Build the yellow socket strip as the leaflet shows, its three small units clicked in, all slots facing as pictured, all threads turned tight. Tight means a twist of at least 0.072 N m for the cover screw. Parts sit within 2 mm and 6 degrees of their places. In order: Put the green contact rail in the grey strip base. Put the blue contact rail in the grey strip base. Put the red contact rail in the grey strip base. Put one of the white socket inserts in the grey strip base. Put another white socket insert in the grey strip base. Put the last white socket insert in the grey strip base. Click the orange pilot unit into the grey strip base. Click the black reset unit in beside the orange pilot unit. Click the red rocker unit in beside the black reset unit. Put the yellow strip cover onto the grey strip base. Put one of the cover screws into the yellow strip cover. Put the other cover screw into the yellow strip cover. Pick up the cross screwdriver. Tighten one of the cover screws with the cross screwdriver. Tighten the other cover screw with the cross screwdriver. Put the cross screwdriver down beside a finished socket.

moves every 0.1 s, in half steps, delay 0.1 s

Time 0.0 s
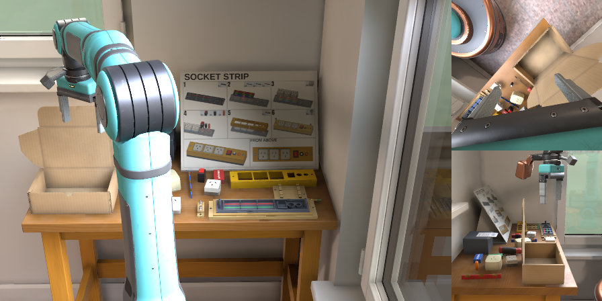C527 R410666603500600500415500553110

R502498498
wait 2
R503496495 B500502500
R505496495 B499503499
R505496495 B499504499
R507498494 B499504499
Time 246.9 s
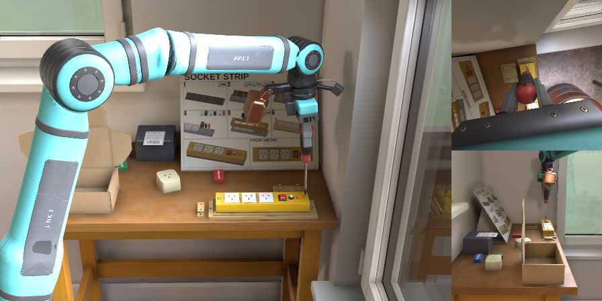C527 R552676599510599500510499401031

R498496500500498500500
hold
hold
hold
R496500501
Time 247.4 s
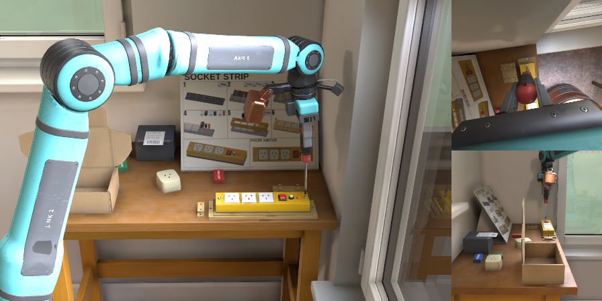C527 R552676599510599500511499401031

R496506501
R496512501
R498516498500506500500
R498512498502542500500
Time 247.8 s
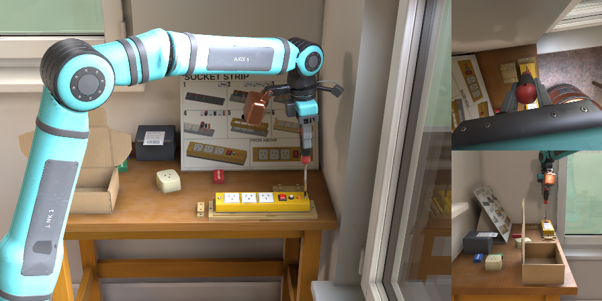C527 R552677599510599500511499401031

R496506499506586501500
R496504501508624500500
R496504501510644500500
R496504501511652502500
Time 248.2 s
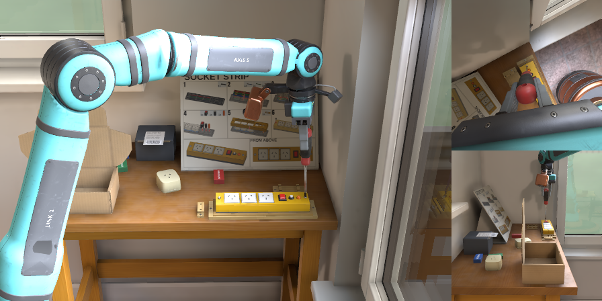C527 R552678599511599498470502405031

R496504501513656501500
R496504501513656501500
R496504501513658501500
R496498501510618500500
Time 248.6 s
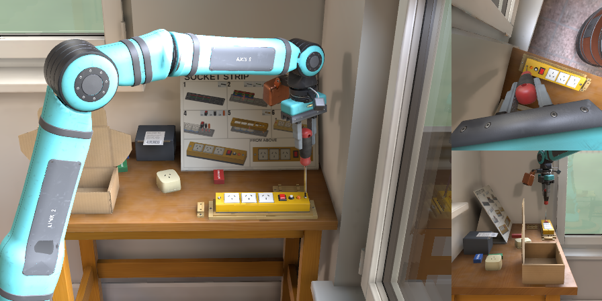C527 R552678599508600496410506456031

R498488500504550501500
R498482500500472500500
R498480500496410499500
R496484499492376500500
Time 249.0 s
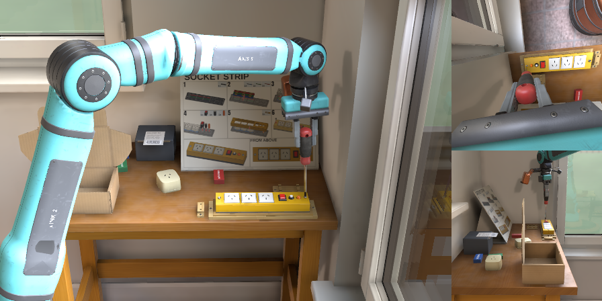C527 R552677599507600496402506480031

R498490498490358500500
R498496500488352501500
R500496500490348500500
R498496500490352500500
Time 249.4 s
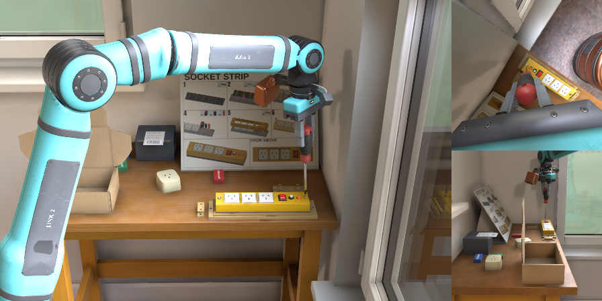C527 R552676599510600498448503415031

R498500498492372500500
R498504500492402500500
R498512500494438499500
R498514500498472498500
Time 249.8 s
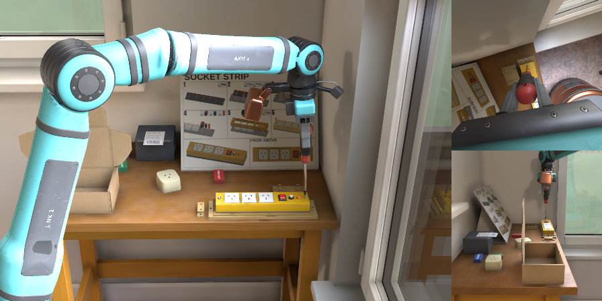C527 R552676599510599500501500400031

R498512498502524500500
R496506499506576499500
R496504499508618500500
R496504501510642500500
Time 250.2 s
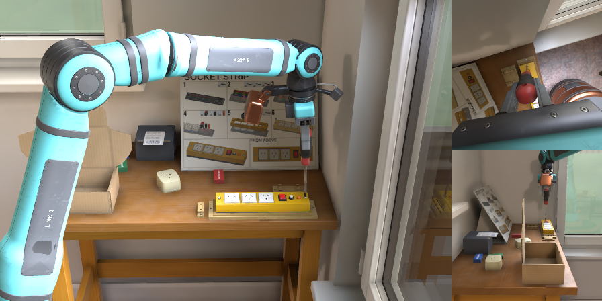C527 R552678599511599499489500401031

R496504501511652502500
R496504501513656501500
R496504501513658501500
R496504501513658501500
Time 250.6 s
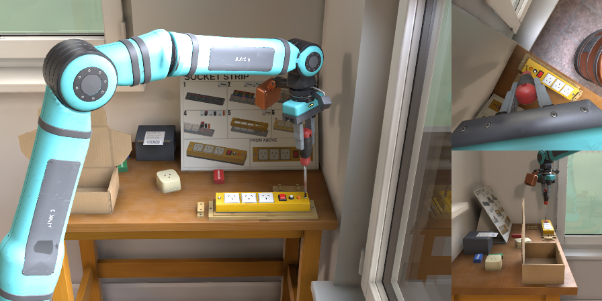C527 R552678599509600496422505437031

R496498501510626500500
R496488501504558501500
R498482500500480500500
R498480500496416501500
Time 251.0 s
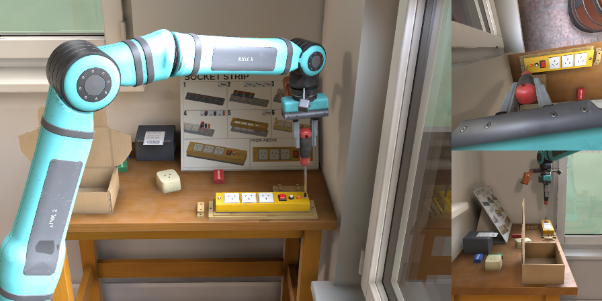C527 R552677599507600496401506487031

R498484498494378499500
R498490498490360500500
R498496498490352500500
R498496500490350500500
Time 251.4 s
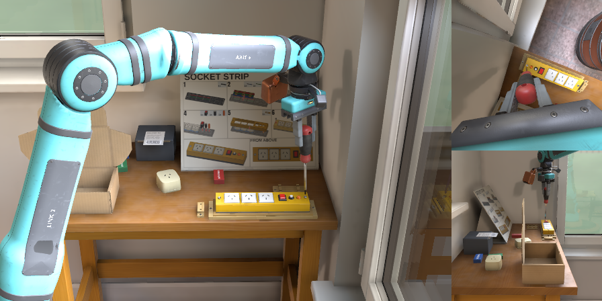C527 R552676599509600497431505428031

R498496498490350500500
R498500500490370500500
R498504500492396500500
R498510500494434499500
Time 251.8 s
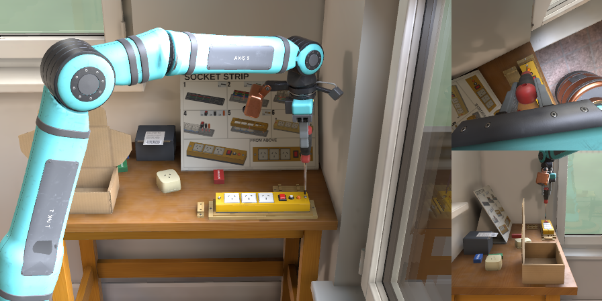C527 R552676599510599499488501401031

R498514498498466498500
R498512498502520500500
R498508498506572499500
R496504501508616500500
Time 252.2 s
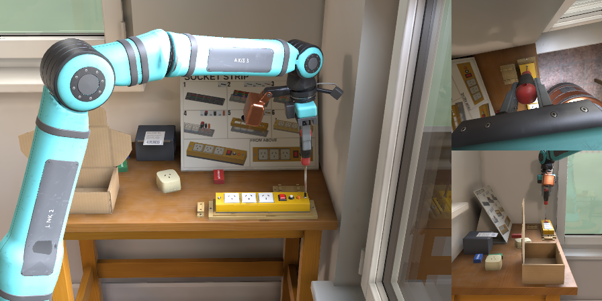C527 R552678599511599500503499400031

R496504501510640500500
R496504501510650500500
R496504501512656499500
R498504500513658501500
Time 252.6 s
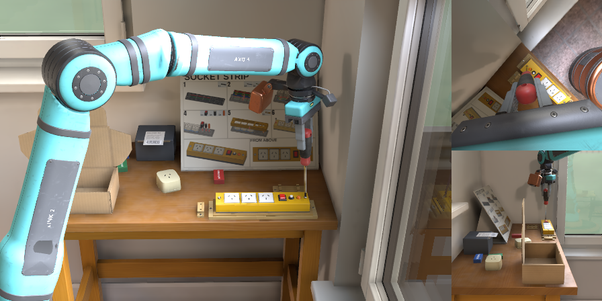C527 R552678599510599497431504428031

R498504500513658501500
R498500500510632500500
R496490501506564501500
R496482501500490500500
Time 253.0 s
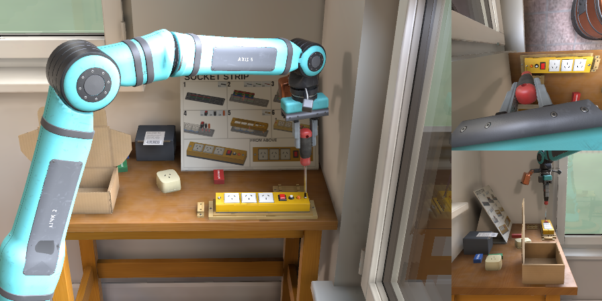C527 R552678599507600496401506486031

R496480501496426499500
R496482499494388499500
R498490498492370500500
R500496498490364500500
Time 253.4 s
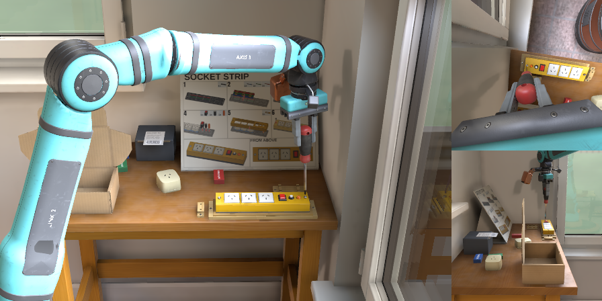C527 R552676599508600497411506455031

R500496500490362500500
R498496500490360500500
R498496500490360500500
R498496498492374500500
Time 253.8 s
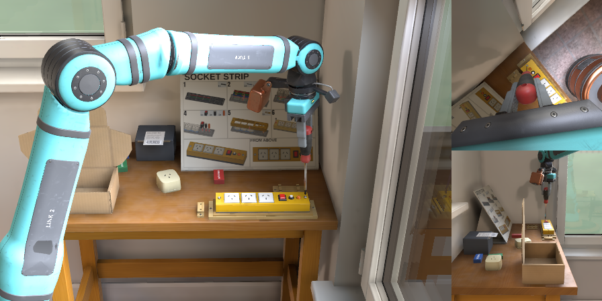C527 R552676599510599498464502407031

R498496498494412499500
hold
hold
R498496500
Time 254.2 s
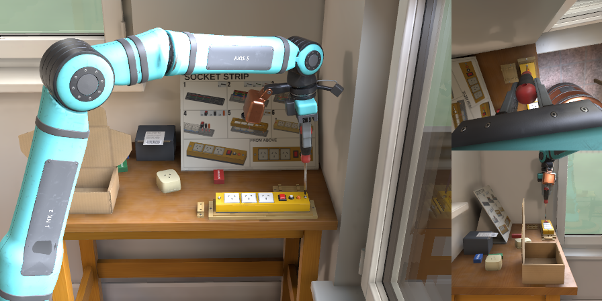C527 R552676599510599500509499400031

hold
R498496500500498500500
hold
hold
hold
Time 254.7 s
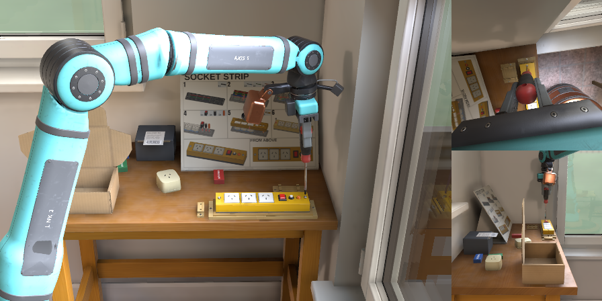C527 R552676599510599500511499401031

R498502498
R498506498
R498512498
R496514499500506500500
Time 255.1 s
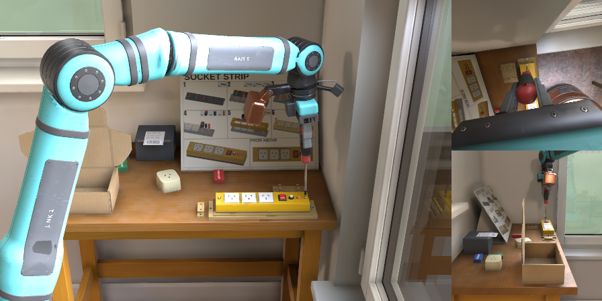C527 R552677599510599500511499401031

R496512499502542500500
R496506501506586499500
R496504501508624500500
R496504501511644502500
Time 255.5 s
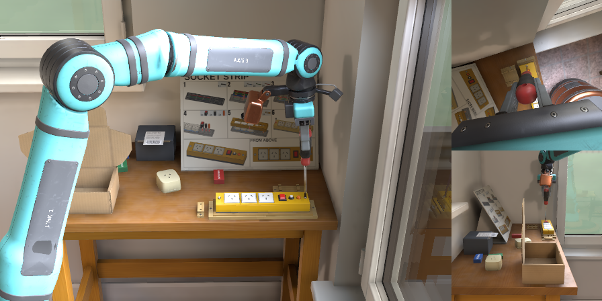C527 R552678599511599499479501402031

R498504500513652501500
R496504501512656499500
R497504503513656501500
R497504503512658499500
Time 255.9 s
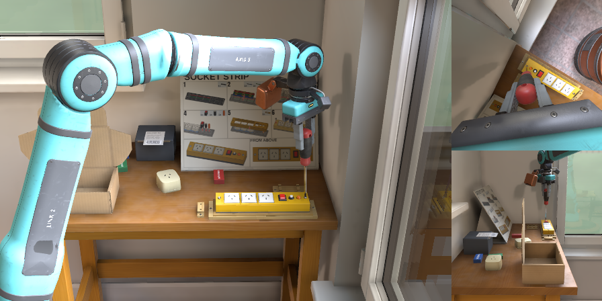C527 R552678599509600496415505447031

R498498502510618500500
R498488500504550501500
R498482500500472500500
R496480501496412499500
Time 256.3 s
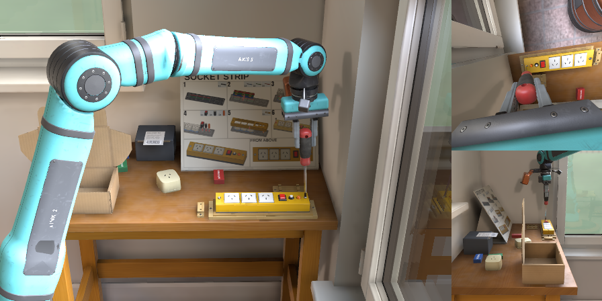C527 R552678599506600496401506489031

R496484499494376499500
R498490498490358500500
R500496498490352500500
R500496498488348501500
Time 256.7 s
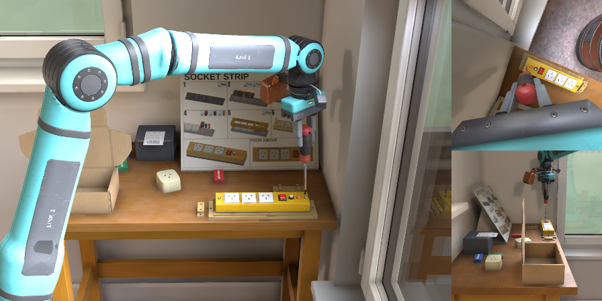C527 R552676599509600497425505434031

R498496498490350500500
R498500498490372500500
R498504500494400499500
R498510500496438499500
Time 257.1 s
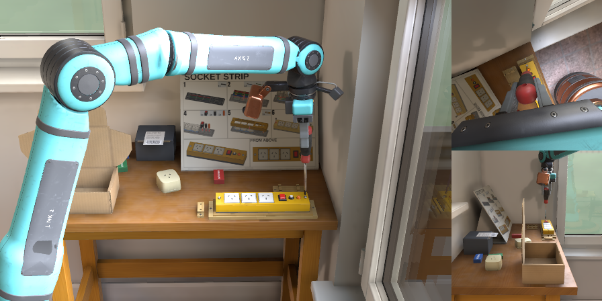C527 R552676599510599500496500400031

R498514500498472498500
R498512498500526500500
R496508499504576499500
R496504501508618500500
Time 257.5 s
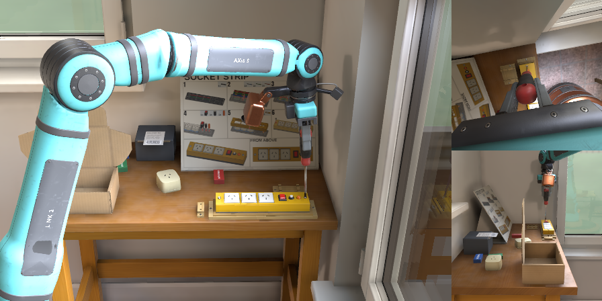C527 R552678599511599500502499400031

R496504501510642500500
R496504501510634500500
R498496500498470500500
hold
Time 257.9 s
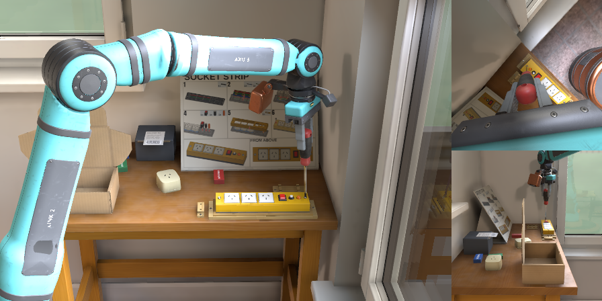C527 R552678599510599497441503420031

hold
hold
hold
R498500498500502498500
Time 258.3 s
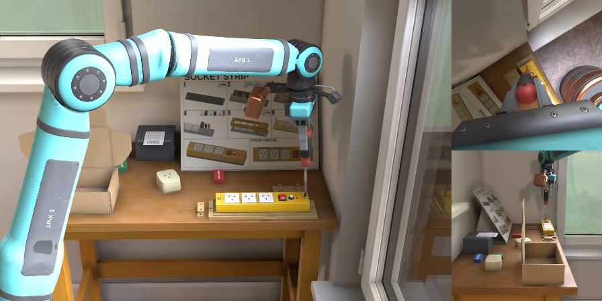C527 R552678599510599498474501404031

R495502497502520500500
R495502497504532499500
R497502497504536499500
R498502498502528500500
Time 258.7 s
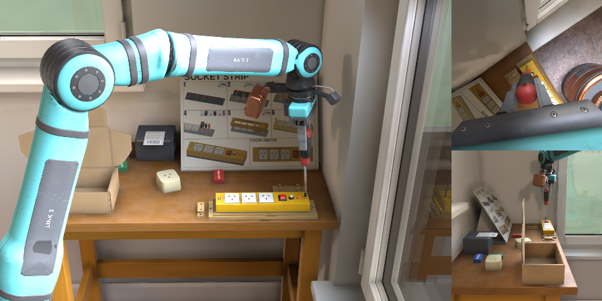C527 R552678599511599499465502406031

hold
hold
hold
hold
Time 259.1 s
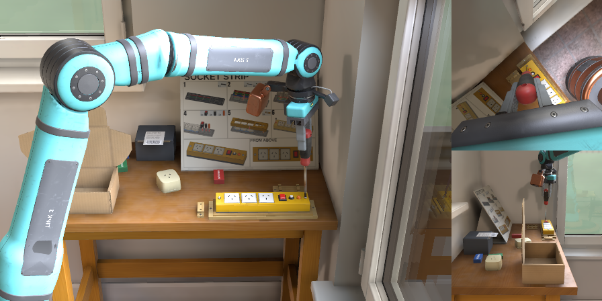C527 R552678599511599498456503410031

hold
R498500498500498500500
R498498498500494500500
R498498498500492500500
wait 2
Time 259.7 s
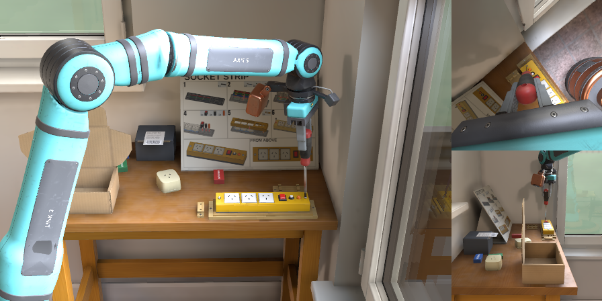C527 R552678598511599499459503409031

R498498500
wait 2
R498494500
R498490500500498500500
R498484498
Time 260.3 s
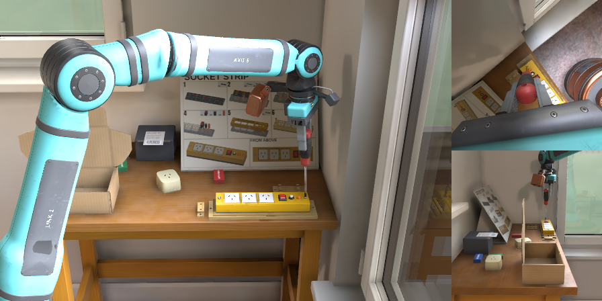C527 R552678599511599499460503408031

R498482498
R496484499
hold
hold
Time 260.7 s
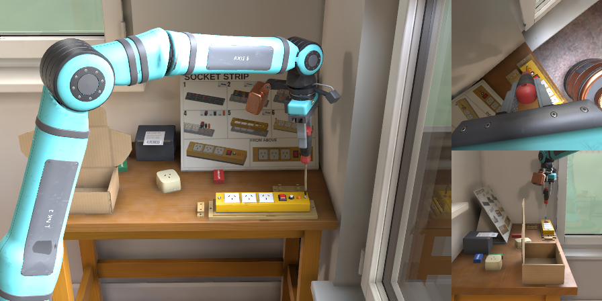C527 R552676598510599499461503408031

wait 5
R496496501
hold
hold
R498484500
R496472501
R481456506497506497500
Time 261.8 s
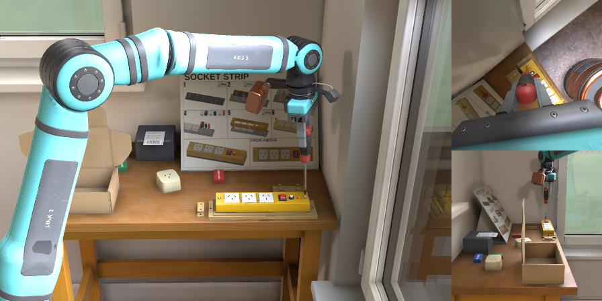C527 R552675599510599499461503408031

R460448515495514495500
R425460529493524495500
R396478540493532495500
R376500549491536496500
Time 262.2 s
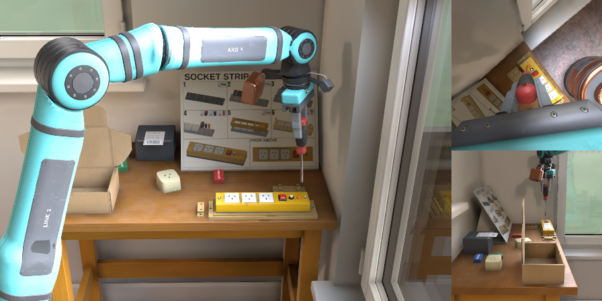C527 R547669601512599496456502410031

R364512553491536496500
R361520554489534496500
R360524552489534496500
R359524548489532496500
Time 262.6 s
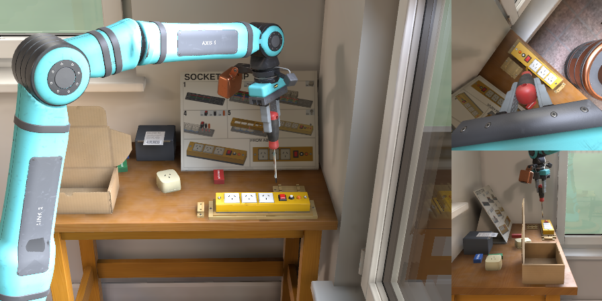C527 R529671608513599489440499420031

R359526546489532496500
R358526542489530496500
R357528540487530495500
R356530535485528495500
